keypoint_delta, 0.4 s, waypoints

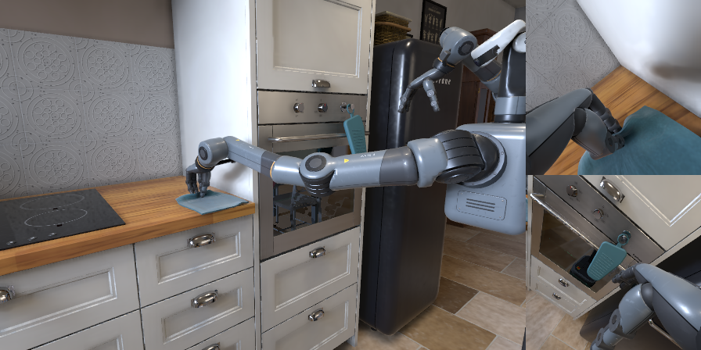R 542 -16 1074, 0 100 0, -60 0 80, 96, tips 17 -13 122, 29 106 123, 6 107 125, -18 107 121. L -232 266 1061, -13 97 21, 59 25 -76, 1, tips 17 -28 123, 23 -45 123, 6 -47 124, -13 -47 121. Camera 1201, 0 19 98, 100 1 0

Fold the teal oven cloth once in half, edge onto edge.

R500500500 L494505505473488534479484525t502485496i500504498m500502499r500500500
